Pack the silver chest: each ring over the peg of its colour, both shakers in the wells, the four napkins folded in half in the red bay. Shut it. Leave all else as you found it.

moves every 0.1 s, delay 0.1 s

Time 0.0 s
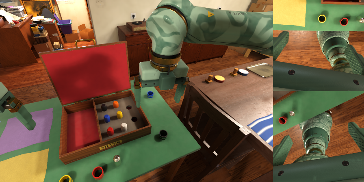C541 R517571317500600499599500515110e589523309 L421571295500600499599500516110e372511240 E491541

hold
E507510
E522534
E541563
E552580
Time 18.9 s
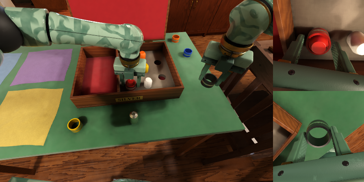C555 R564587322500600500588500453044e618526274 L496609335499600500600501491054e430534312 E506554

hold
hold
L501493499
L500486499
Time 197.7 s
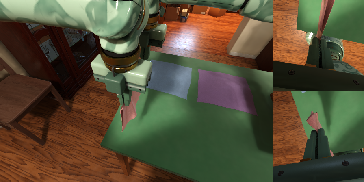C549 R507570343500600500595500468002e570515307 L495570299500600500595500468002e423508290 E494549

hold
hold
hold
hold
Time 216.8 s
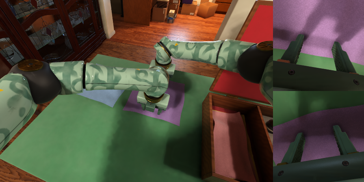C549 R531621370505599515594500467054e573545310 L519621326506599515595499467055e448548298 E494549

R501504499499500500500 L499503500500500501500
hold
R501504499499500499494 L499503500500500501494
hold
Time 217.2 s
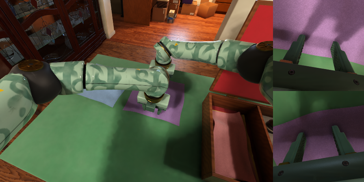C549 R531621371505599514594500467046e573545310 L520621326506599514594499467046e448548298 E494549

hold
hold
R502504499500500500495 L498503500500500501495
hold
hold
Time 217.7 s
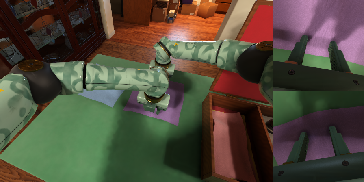C549 R530621370504599515594501467042e573545310 L520621326506599514594499467042e448548298 E494549

hold
R501504499499500499495 L498503500500500501494
hold
hold
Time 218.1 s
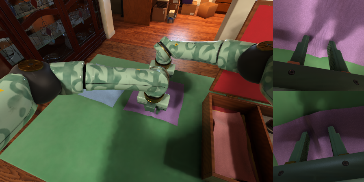C549 R530621370505599515594500467037e573545310 L520621326506599514594499467037e448548298 E494549

hold
R501504499500500500494 L499503500501500501494
hold
hold
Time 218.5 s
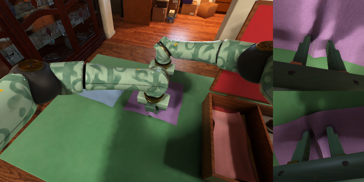C549 R530621370504599515594501467031e573545310 L520621326506599515595499467032e448548298 E494549

hold
R501504499499500499494 L498503500500500501494
hold
hold
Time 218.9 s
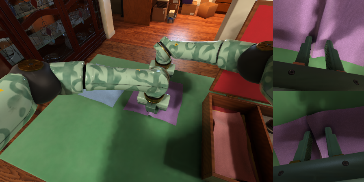C549 R530621370505599514594500467026e573545310 L520621326506599515595499467026e448548298 E494549

hold
R502504499500500500494 L498503501500501501493
hold
L499503501500500501500
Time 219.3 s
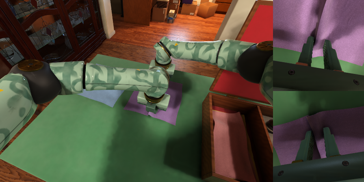C549 R531621370504599515594501467020e573545310 L520621326506599515594499467020e448548298 E494549

hold
R501504499499500499493 L498503501500500501493
hold
hold
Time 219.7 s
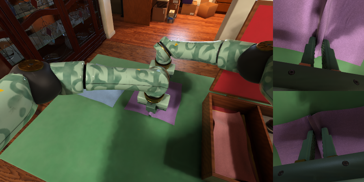C549 R530621370505599514594500467014e573545310 L520621326506599514594499467014e448548298 E494549

hold
R501503500500500500494 L499503500500500501494
hold
R501504500500500499496 L499503500500500501496
hold
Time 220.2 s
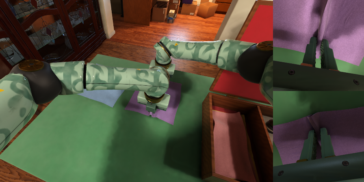C549 R530621370504599514594501467010e573545310 L520621326505599514594500467010e449548298 E494549

R501503499500500500496 L499503500500500500496
hold
hold
hold
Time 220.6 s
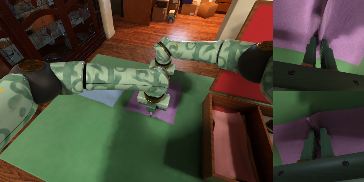C549 R530621370505599515595501467009e573545310 L520621326506599514594499467010e448548298 E494549

hold
hold
L499502500
R501502500
hold
hold
L499501500
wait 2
R501501499 L499500500
R501499499 L499498500
R501497500 L499496500
R501494500 L500494500
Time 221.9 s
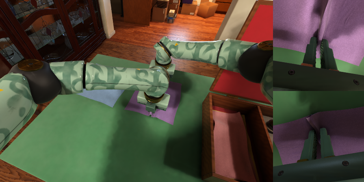C549 R531621370505599514594500467009e574544310 L519621326505599514594500467010e448548298 E494549

R500491500 L500492499
R500489499 L501490499
R500488499 L501487499
R500487499 L500486499
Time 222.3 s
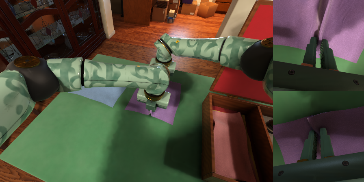C549 R531618370505599514594500467009e574542310 L519618326505599514594500467010e448546298 E494549

R500486500 L500486500
R500487500 L500487500
R500490499 L500490499
R500492500 L500492499
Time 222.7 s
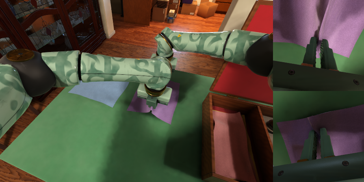C549 R531612370505599514595500467009e575539310 L519612326505599514594500467010e447542299 E494549

R500495500
hold
hold
hold
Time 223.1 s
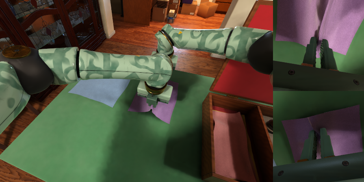C549 R531610370505599514595500467009e575538310 L519610326505599514594500467010e447541299 E494549

hold
R500495499 L500495499
R500490499 L500489499
R500484500 L500483500
R500479500 L500479500
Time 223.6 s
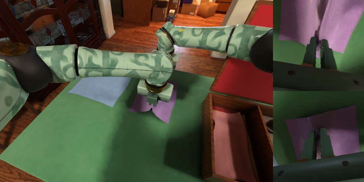C549 R531607370505599514594500467009e576537309 L519607325505599514594500467010e447540299 E494549

R500473499 L499474499
R499469498 L498469498
R497468497499501500500 L497467497
R496468495498501500500 L496468495499499501500
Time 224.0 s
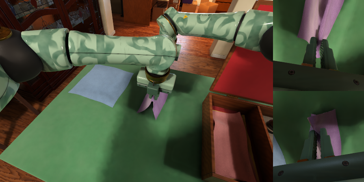C549 R531596370505599514594500467009e576530309 L519595325505599514594500467010e446533299 E494549

R494469493498500500500 L495469492498499501500
R493470491498500501500 L493470490497500501500
R490471488497500501500 L490472487497500501500
R488473485496500501500 L487473485496500501500
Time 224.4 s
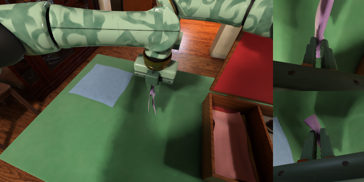C549 R528583366504599511594500467009e576523308 L516582322504599512594500467010e444524297 E494549

R485477482496500501500 L484477483496500502500
R483480481497500501500 L483481480496500502500
R481484479497500501500 L481484478496500501500
R479487477496500502500 L479487477496500501500
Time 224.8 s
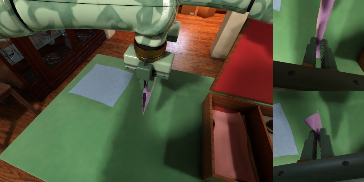C549 R521573359503600506594500467009e574516307 L509573314502600506594500467010e438515295 E494549

R478490476 L478490476496500501500
R479492477497500501500 L479492476497500502500
R481494480497500501500 L482494478497500501500e482493494
R484495483498500501500e494501501 L485495482498500501500e485497495
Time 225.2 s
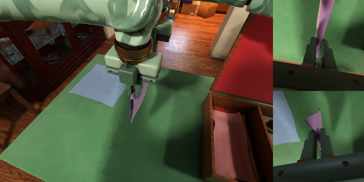C549 R512569349501600501594500467009e572513306 L500569305500600502594500467010e428510293 E494549

R488496488 L488496487498500501500
R492497491 L492497491
R496498495 L496498495
hold
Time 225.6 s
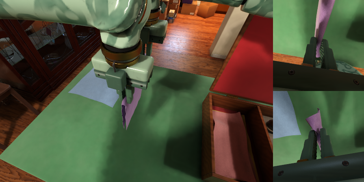C549 R508568344501600500594500467009e570513306 L495568300500600500594500467010e423509291 E494549

hold
hold
L500500499
hold
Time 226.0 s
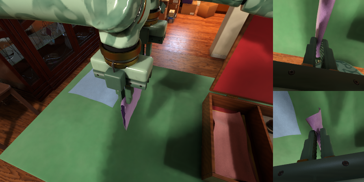C549 R507568344500600500594500467009e570513306 L495568300500600500594500467010e423508291 E494549

hold
B499499500
B497494500
B494487500
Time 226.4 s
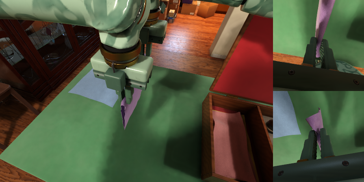C549 R508568344501600500594500467009e570513306 L495568300500600500594500467010e423508291 E494549

B491480500
B488473500
B485467500
B483462500
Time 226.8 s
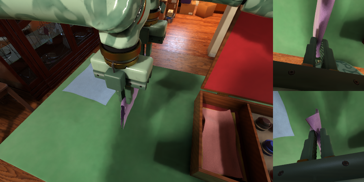C549 R508568344501600500594500467009e568513307 L495568300500600500594500467010e421508291 E494549

B481458500
B479455500
B478452501
B478451501
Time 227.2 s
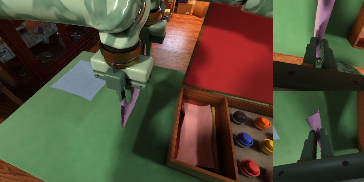C549 R508568344500600500594500467009e567513307 L495568300500600500594500467010e420508292 E494549

B478450500
B478451500
B479454500
B480458500
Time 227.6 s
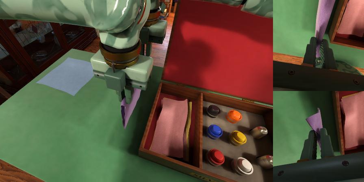C549 R507568344500600500594500467009e567513307 L495568300499600500594501467010e420508292 E494549

B482461500
B484466500
B487472500
B490478500
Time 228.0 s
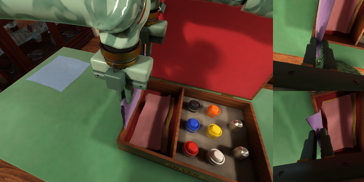C549 R507568344500600500594500467009e567513307 L495568300499600500594501467010e421508291 E494549

B494485500
B497493500
hold
hold
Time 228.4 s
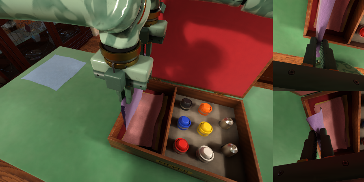C549 R507568344500600500594500467009e569513306 L495568300499600500594501467010e422508291 E494549

hold
hold
hold
hold
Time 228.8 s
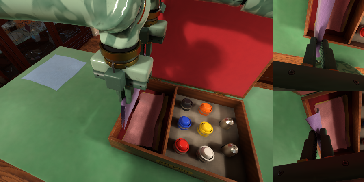C549 R507568344500600500594500467009e569513306 L495568300500600500594500467010e423508291 E494549

hold
hold
hold
hold
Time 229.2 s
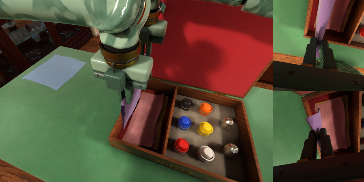C549 R508568344500600500594500467009e570513306 L495568300500600500594500467010e423508291 E494549

hold
hold
hold
hold
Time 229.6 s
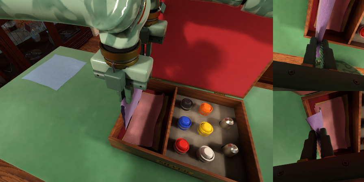C549 R508568344500600500594500467009e570513306 L495568300500600500594500467010e423508291 E494549

hold
hold
hold
hold
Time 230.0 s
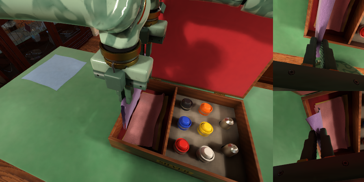C549 R508568344500600500594500467009e570513306 L495568300500600500594500467010e423508291 E494549

hold
hold
hold
hold
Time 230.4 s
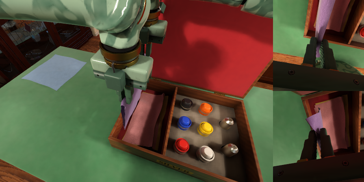C549 R508568344500600500594500467009e570513306 L495568300500600500594500467010e423508291 E494549

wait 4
R499502500 L499502500
R498505500 L498505500
R497509500 L497509500
R497511500 L496511500
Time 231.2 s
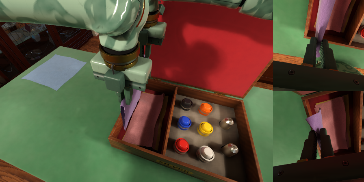C549 R507570344500600500594500467009e569514307 L495569300500600500594500467010e422509291 E494549

R496514500 L495514500
R495517500 L494517500
R495518501 L494519501
R495519501 L494518501
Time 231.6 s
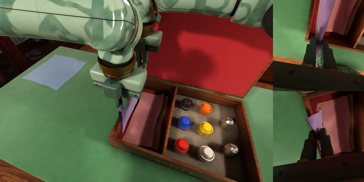C549 R505576345501600500594500467009e568517308 L492576300500600500594500467010e420513292 E494549

R496519500 L495518501
R497519500 L496519500
R499518500 L499519499
R503518499 L502518498
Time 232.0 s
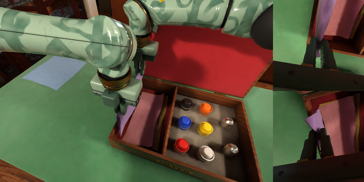C549 R503585345501600500594500467009e566522309 L490584301500600500594500467010e419519293 E494549

R508516497 L507516497
R512513495 L512514495
R515510494 L515512495
R516509493 L516510494e514508505
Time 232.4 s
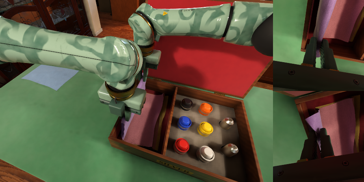C549 R507591344500600500594500467009e570526309 L494591300499600500594501467010e421523295 E494549

R516509493 L516509494e516509505
R515510494500500501500 L516509494e517507504
R515511494500500502500 L516510494501500502500e520505504
R515511494501500503500 L515510495501500503500
